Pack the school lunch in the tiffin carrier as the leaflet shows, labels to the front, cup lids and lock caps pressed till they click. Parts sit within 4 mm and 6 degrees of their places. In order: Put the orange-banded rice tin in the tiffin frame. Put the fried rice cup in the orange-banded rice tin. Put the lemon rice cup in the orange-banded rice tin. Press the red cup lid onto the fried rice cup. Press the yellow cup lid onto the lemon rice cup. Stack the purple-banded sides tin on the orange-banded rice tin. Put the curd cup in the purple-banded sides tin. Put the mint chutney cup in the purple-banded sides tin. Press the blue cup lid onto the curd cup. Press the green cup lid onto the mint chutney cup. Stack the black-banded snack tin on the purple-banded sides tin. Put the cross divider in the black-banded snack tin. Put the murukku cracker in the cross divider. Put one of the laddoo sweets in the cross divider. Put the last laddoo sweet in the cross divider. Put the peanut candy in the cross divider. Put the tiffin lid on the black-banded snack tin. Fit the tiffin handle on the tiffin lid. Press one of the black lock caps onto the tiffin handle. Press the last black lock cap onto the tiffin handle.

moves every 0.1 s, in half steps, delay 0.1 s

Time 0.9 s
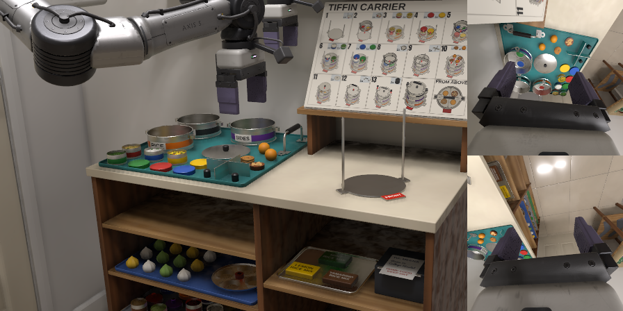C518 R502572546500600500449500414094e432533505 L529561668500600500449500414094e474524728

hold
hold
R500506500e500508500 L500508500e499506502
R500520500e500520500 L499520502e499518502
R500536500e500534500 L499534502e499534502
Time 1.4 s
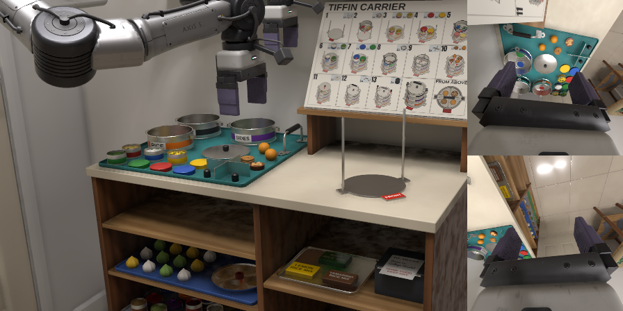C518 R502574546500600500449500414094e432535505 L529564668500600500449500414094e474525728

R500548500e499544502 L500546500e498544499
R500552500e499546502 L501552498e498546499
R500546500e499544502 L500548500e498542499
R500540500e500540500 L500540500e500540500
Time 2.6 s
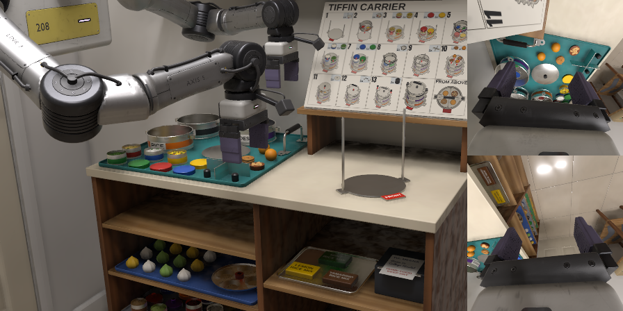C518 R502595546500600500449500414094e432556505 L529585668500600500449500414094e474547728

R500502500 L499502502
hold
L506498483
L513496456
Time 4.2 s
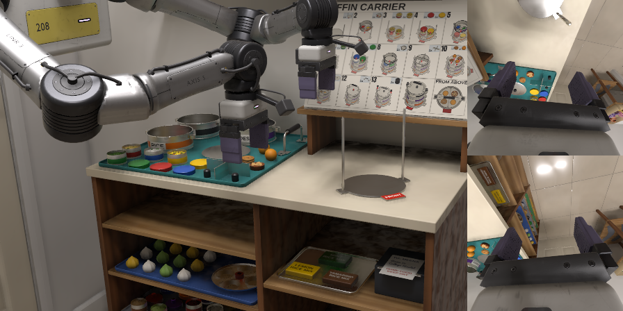C518 R502595546500600500449500414094e432557505 L547580605500600500449500414094e510549678

L509498467
hold
hold
hold
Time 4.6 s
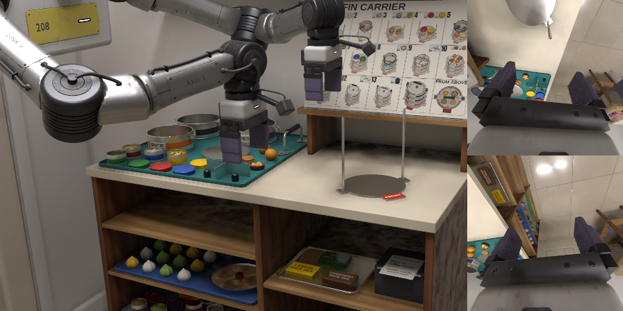C518 R502595546500600500449500414094e432557505 L547580603500600500449500414094e511549674

hold
L501500498 B500500501
B500499504
B500498510
B500497518
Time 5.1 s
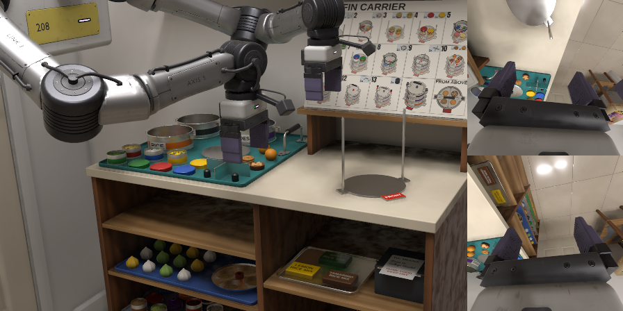C518 R502595547500600500450500413094e433557505 L547580604500600500450500413094e510549675

B500495525
B500494532
B499493539
B499491545
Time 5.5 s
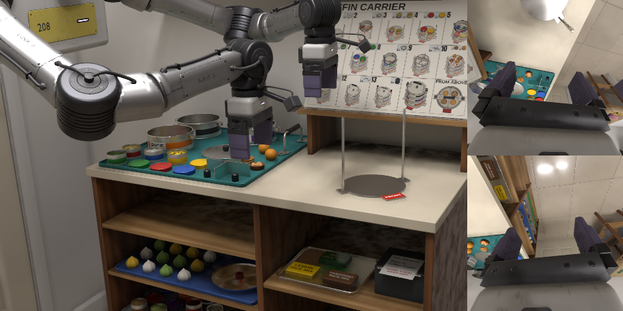C518 R506595555500600500457500410094e441557508 L546580615500600500457500410094e501549684

B499489550
B498488556
B498487561
B497486565
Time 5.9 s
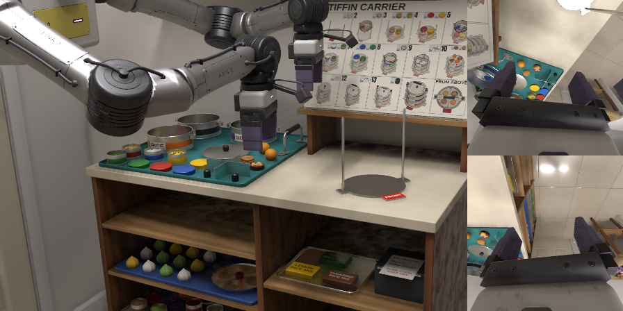C518 R510595570500600500472500404094e455557514 L540580636500600500472500404094e484549698

B495485570
B494483573
B493482577
B492483579
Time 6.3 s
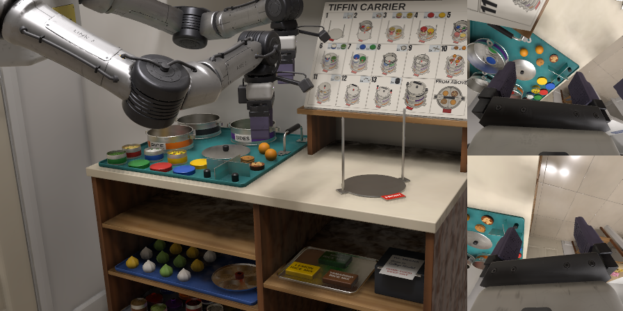C518 R511595592500600500493500400094e469557525 L526580663500600500494500400094e457549711

B491483581
B489483583
B487483583
B487484582
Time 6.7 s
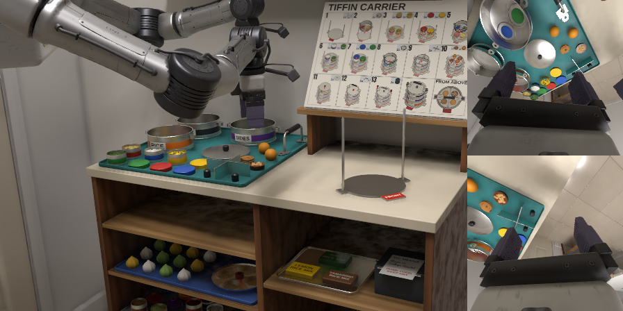C518 R504595617500600500519500402094e479557542 L500580690500600500519500402094e421549719

B486485581
B485486581
B485488580
B485490576
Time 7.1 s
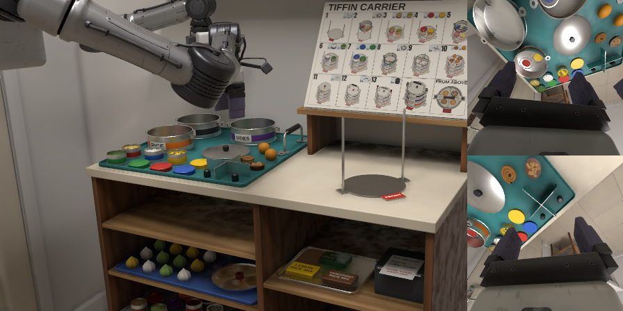C518 R488595640500600500542500409094e483557561 L467580709500600500543500410094e383549718

B486490573
B486491570
L501500498 B486494566
B487495561
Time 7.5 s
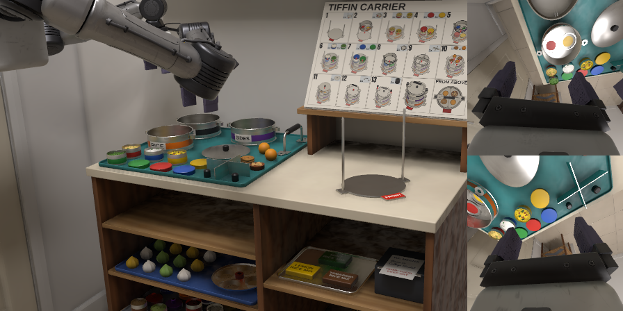C518 R466595659500600500563500423094e481557579 L429580721500600500563500423094e349549711

B489496556
B490497551
B491498544
B492498538
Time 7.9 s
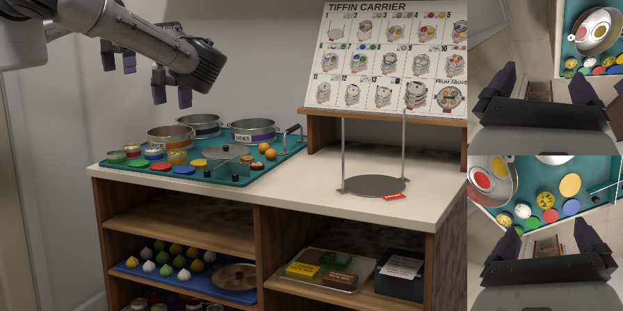C518 R451595669500600500574500432094e477557593 L405580725500600500574500432094e325549702

B494498532
B495500525
B497500517
B498499510
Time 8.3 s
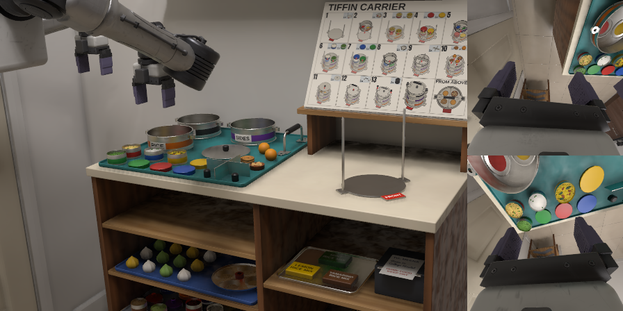C518 R440595674500600500579500439094e473557600 L389580726500600500580500439094e314549697

B501500504
B509501501
B523503500
B538504500
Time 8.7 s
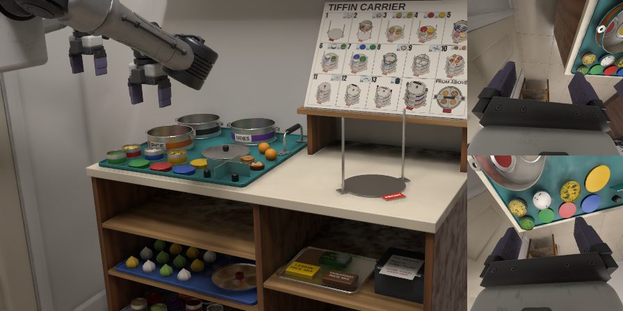C518 R440596677500600500580500440094e475557604 L389580729500600500580500440094e315549700

B549504500
B554505501
B555506501
B550505500
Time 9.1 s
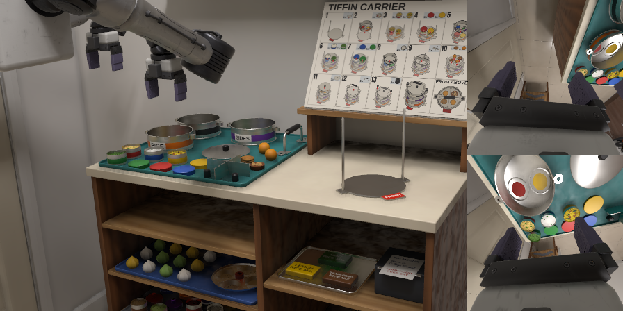C518 R452595695500600500580500440094e487557624 L400580746500600500580500440094e327549720

B540504500
B526503500
B511501500
hold
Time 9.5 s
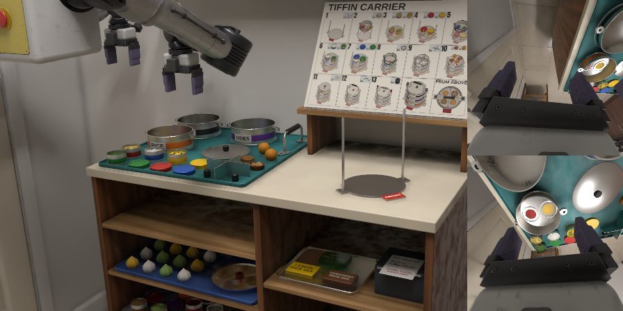C518 R460595710500600500580500440094e494557635 L408580761500600500580500440094e333549731

hold
hold
hold
hold
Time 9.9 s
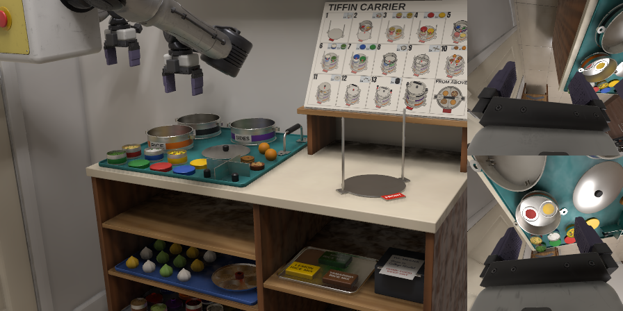C518 R459595709500600500580500440094e493557635 L408580760500600500580500440094e333549730

hold
hold
R496498501500494500500
R485494501503480499500e504488506
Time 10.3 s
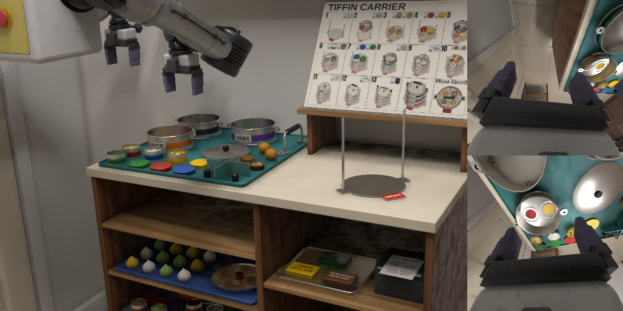C518 R459595709500600500581500442094e493557635 L408580760500600500580500440094e333549730

R466490499507462498500e509474510
R453490495509442499500e515462513
R444494483508426496500e518452516
R443498470504416495500e520444517
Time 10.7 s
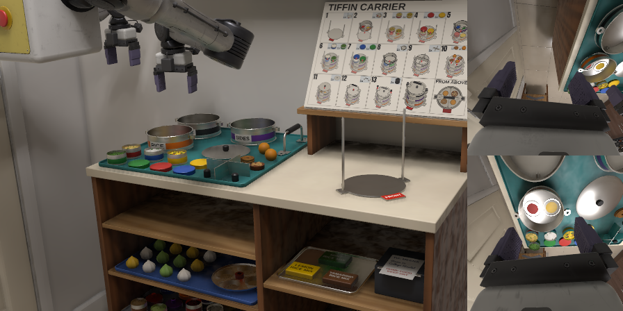C518 R451594708501600505596501472094e496549638 L408580760500600500580500440094e333549730

R445506456499412496500e518442516
R455514447497416497500e516442514
R469518441494424498500e516446510
R482518441492436499500e515450507
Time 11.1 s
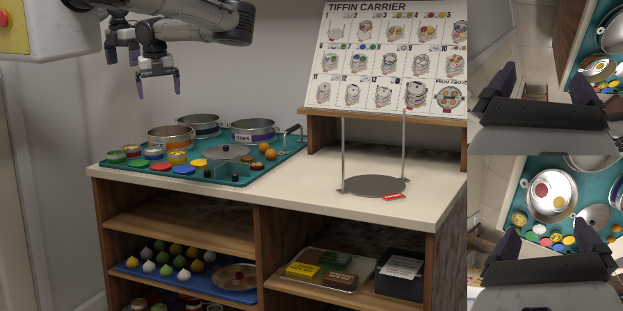C518 R440596698501600506593497535094e500536641 L408580760500600500580500440094e333549730

R491514451491452501500e511460504
R497510465494468500500e508472503
R499504483496486501500
R499502496497496501500
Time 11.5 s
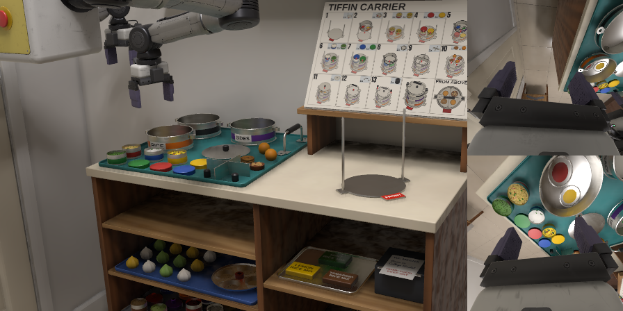C518 R438599688500600501577499563094e502530641 L408580760500600500580500440094e333549730

hold
hold
R500500500500500500460
R500510500501502498460
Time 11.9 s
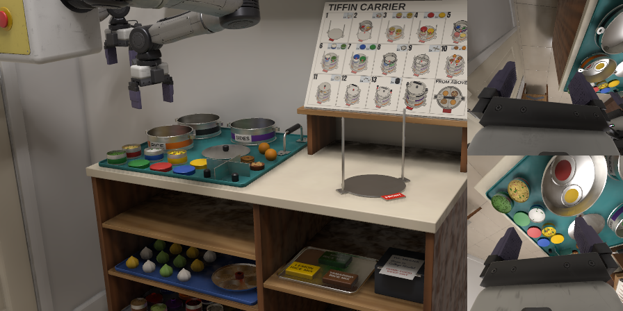C518 R438599688500600500577500564094e502530641 L408580760500600500580500440094e333549730

R498524499501502498460
R498550499
R500570500
R500564500
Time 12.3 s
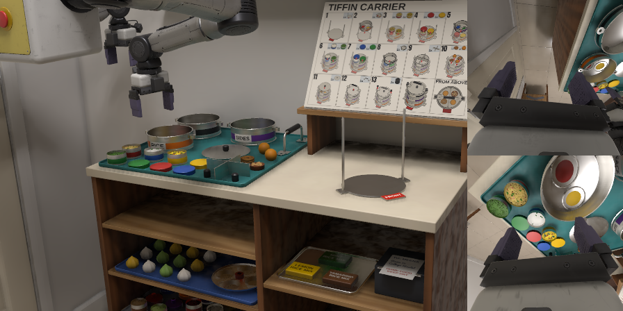C518 R438609688500600500577500563094e500536641 L408580760500600500580500440094e333549730

R500546500
R500528500500500500460
R500512500500500500460
R500504500500500500460
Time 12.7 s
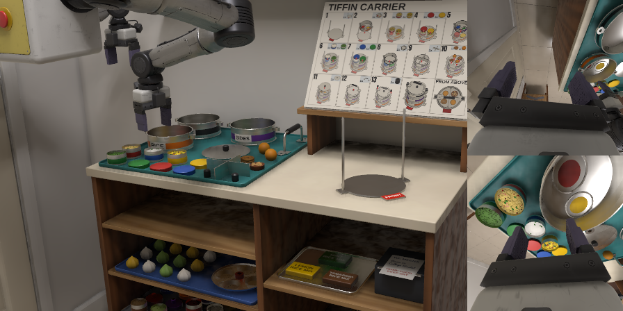C518 R438616688500600500577500563055e498541641 L408580760500600500580500440094e333549730

R500502500500500500467
R500500500
hold
hold
hold
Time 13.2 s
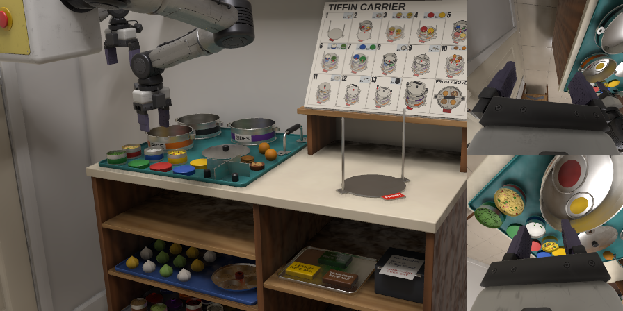C518 R438616688500600500577500563048e498541641 L408580760500600500580500440094e333549730

hold
hold
hold
hold
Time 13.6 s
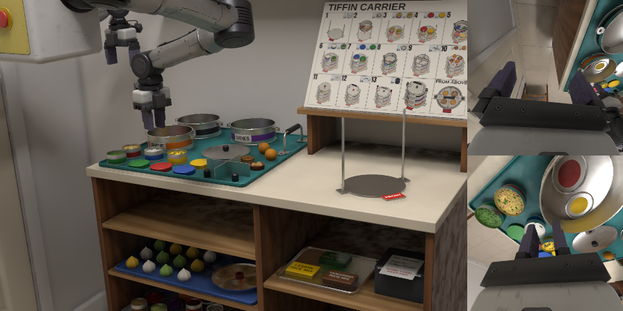C518 R438616688500600500577500563026e498541641 L408580760500600500580500440094e333549730

R486512516
R475524532e465512524
R477538526e466518520
R489546513
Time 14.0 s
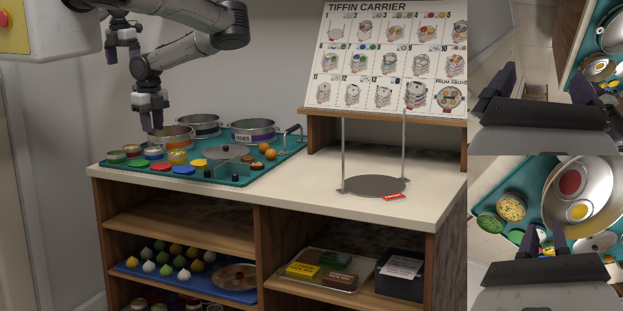C518 R434621693500600500577500563026e492543644 L408580760500600500580500441094e333549730

R497544501
R500530500
R499516502
hold
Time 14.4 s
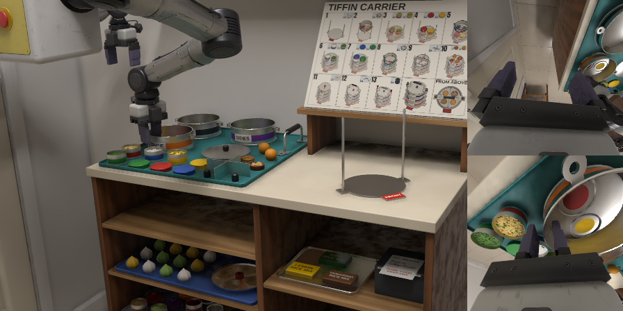C518 R434628693500600500577500563026e490548644 L408580760500600500580500440094e333549730

hold
R501498498500500500474
hold
R500500500
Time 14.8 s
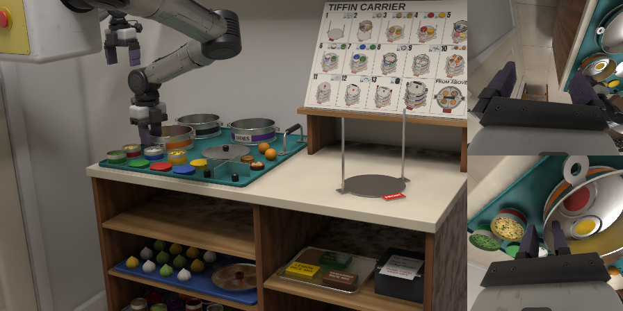C518 R434628693500600500577500563018e490548644 L408580760500600500580500440094e333549730

hold
hold
hold
hold
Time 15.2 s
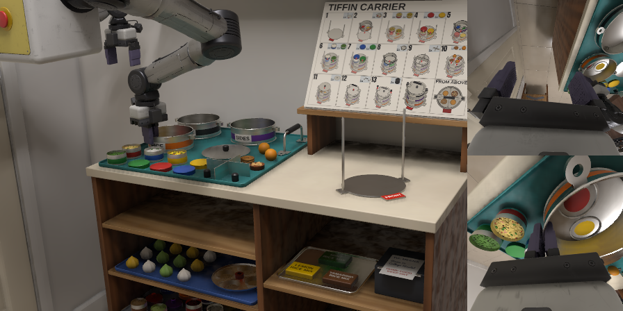C518 R434628693500600500577500563005e490548644 L408580760500600500580500440094e333549730

hold
R505470497
R511442491
R535438476502494501500
R559450456500488500500e565454463
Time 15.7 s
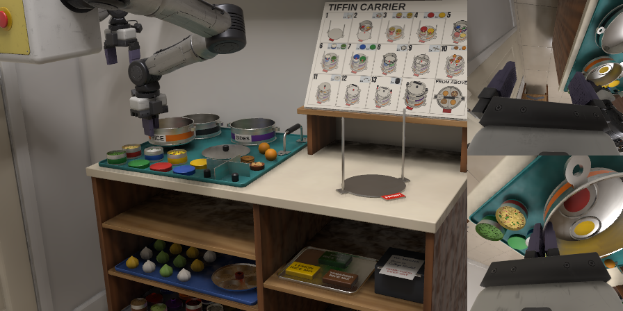C518 R437618691500600500576500565005e496542642 L408580760500600500580500440094e333549730

R574460443500486500500e572454448
R582468437500486500500e572460436
R585472436498486499500
R585470436498484499500
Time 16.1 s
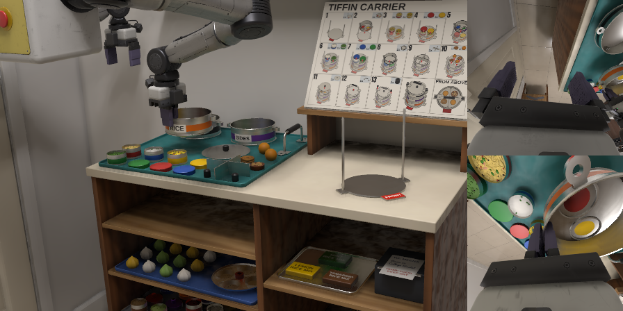C518 R455611677500600500569500573005e512533628 L408580760500600500580500440094e333549730

R585472436500484500500
R585472436501484498500
R585472436501486498500e546456412
R585472436500486500500
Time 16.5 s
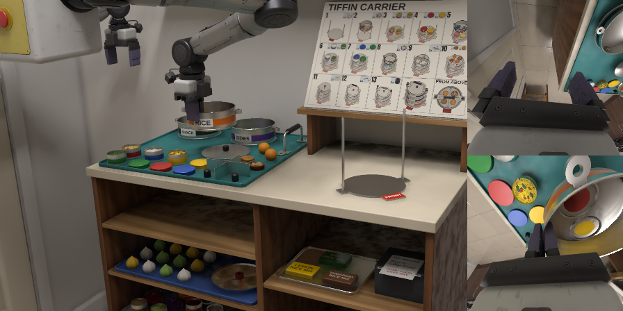C518 R474604663500600501559499580005e525524608 L408580760500600500580500440094e333549730

R585470436498484499500
R583470435498484499500
R585472436500486500500
R584472438501486498500e512470396
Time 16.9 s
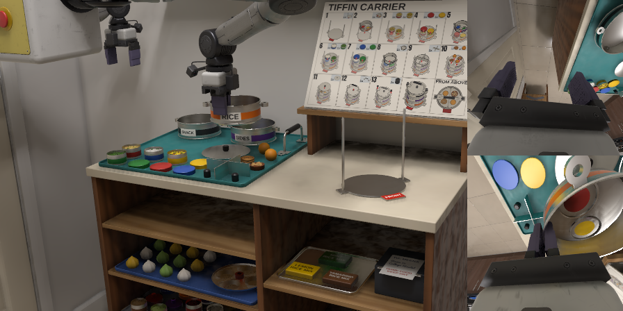C518 R493598649499600500549500587005e531517585 L408580760500600500580500440094e333549730

R582470437501486498500e504470400
R585472436501486498500e498472398
R585472436500484500500
R585470436498484499500
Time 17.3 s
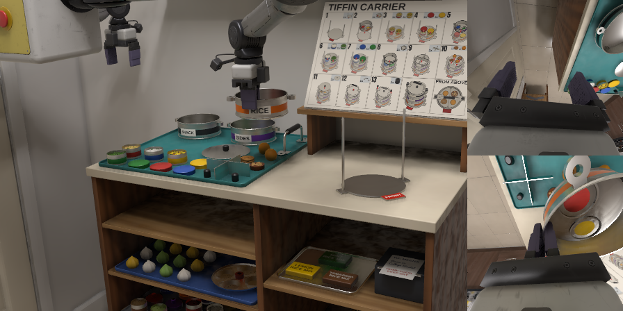C518 R511592634500600500539500592005e531511563 L408580760500600500580500440094e333549730

R585470436499486497500
R585472436501486498500
R585472436500484500500
R587472436500484500500
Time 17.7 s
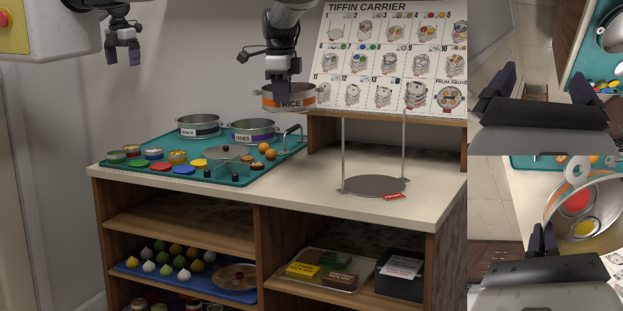C518 R530586620500600500528500596005e526510544 L408580760500600500580500440094e333549730

R587470436501486498500
R585470436501486498500
R583472435501484498500
R582472437500484500500
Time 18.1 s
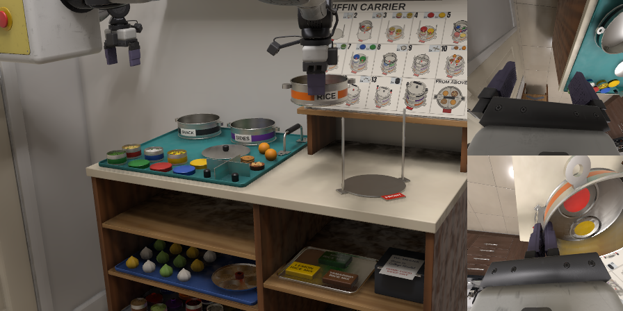C518 R551578604500600500515500599005e521511532 L408580760500600500580500440094e333549730

R585470436500486500500
R585472436501484498500
R581490441501484498500
R573510446501484498500
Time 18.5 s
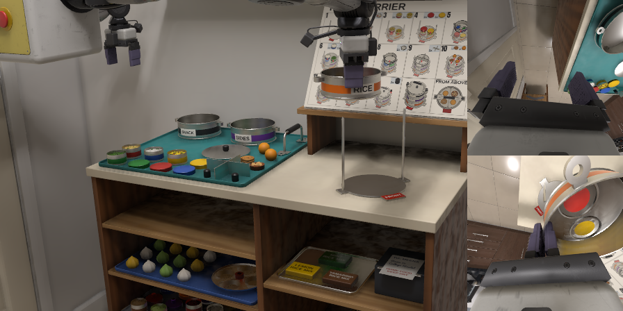C518 R569575590500600501503499600005e519511528 L408580760500600500580500440094e333549730

R554542459498490499500
R534568475498496499500
R516566491e513502519
R503548499e510500514
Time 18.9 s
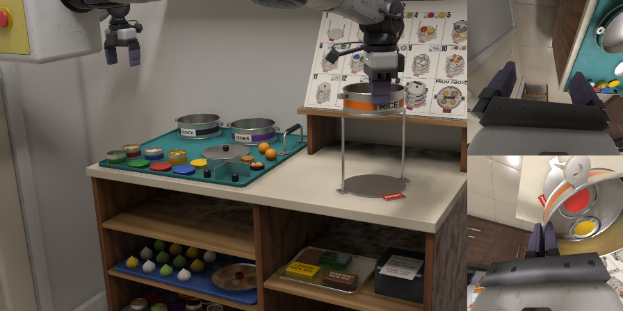C518 R576586585500600499500501600005e521512532 L408580760500600500580500440094e333549730

R499528502e506500508
R500514500e503500503
hold
hold
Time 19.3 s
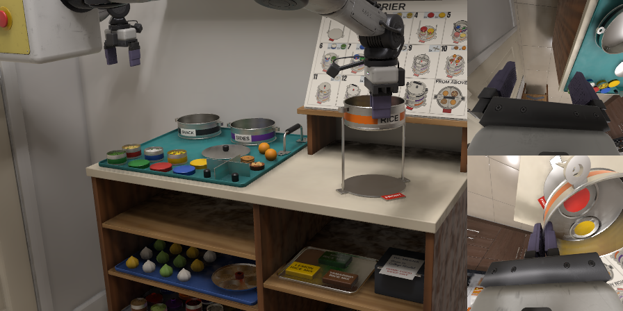C518 R576590585500600500500500600005e521512534 L408580760500600500580500440094e333549730

hold
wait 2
R501508503502498501500
R503516505
R501518503
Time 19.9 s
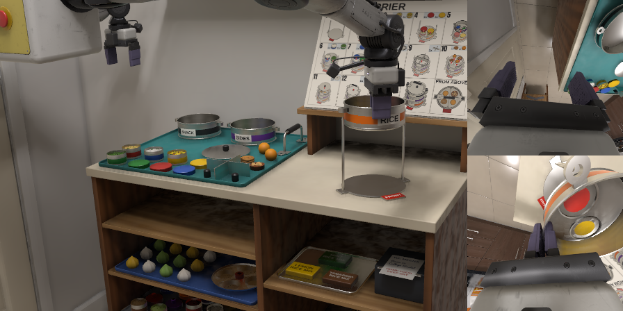C518 R576591586500600500499500600005e522512535 L408580760500600500580500440094e333549730

R499516502
R500520500
R502528501
R502546501
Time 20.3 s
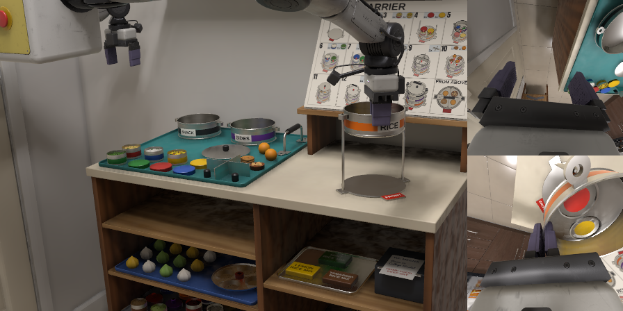C518 R576597586500600500499500600005e523513537 L408580760500600500580500440094e333549730

R500564500
R498574499
R500574500
R502574501
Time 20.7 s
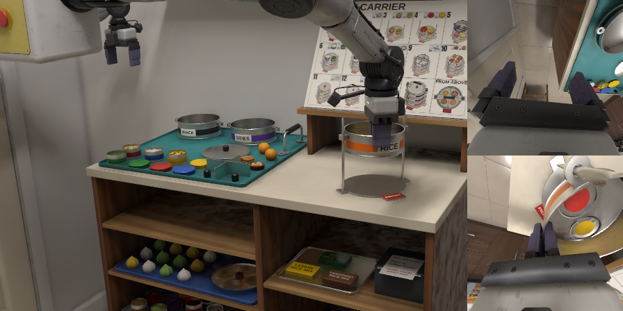C518 R576613586500600500499500600005e526517545 L408580760500600500580500440094e333549730

R500570500
R500554500
R500536500501498498500
R502522501
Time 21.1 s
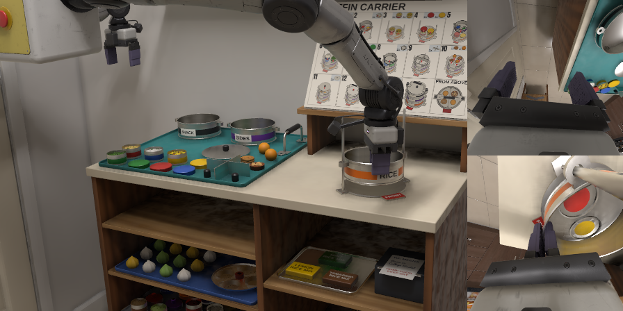C518 R576625586500600500499500600005e527523551 L408580760500600500580500440094e333549730

R500518500
R500510500
hold
hold
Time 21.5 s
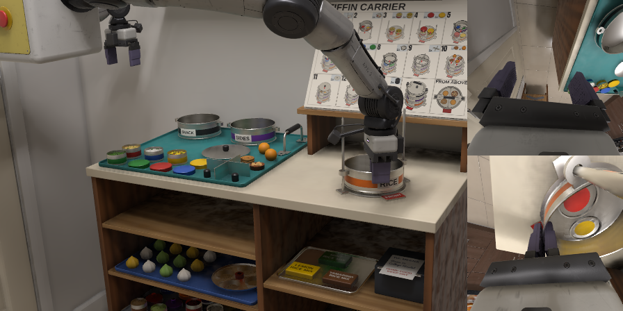C518 R576628586500600500498500600005e527525552 L408580760500600500580500440094e333549730

R500500500
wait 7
R500500500500500500515
hold
hold
hold
hold
hold
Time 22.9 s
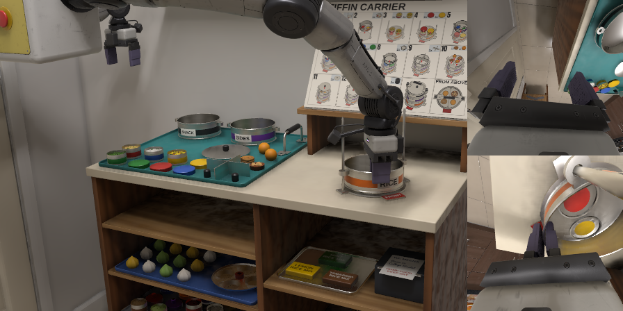C518 R576628586500600500498500600021e527525552 L408580760500600500580500440094e333549730

R500494500
R500468500
R500438500
R501412498
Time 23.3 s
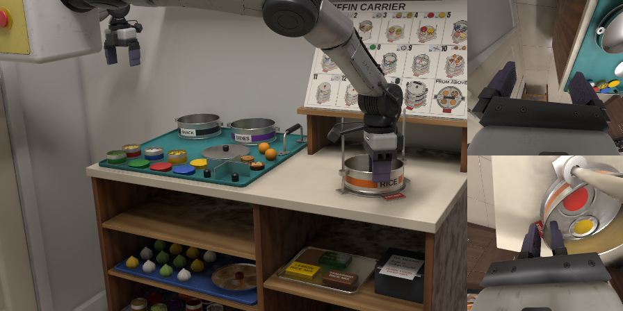C518 R576623586500600500498500600020e527521548 L408580760500600500580500440094e333549730

R498396499
R495392503
R486396510
R465404522
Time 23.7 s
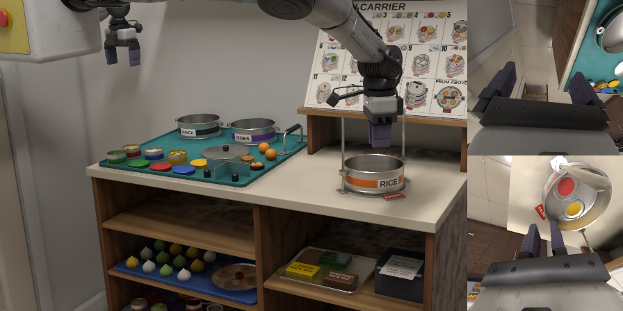C518 R575600587501600500498500600020e522514536 L408580760500600500580500440094e333549730

R446418537499500502509
R429442548
R418460557499498502514
R410470561
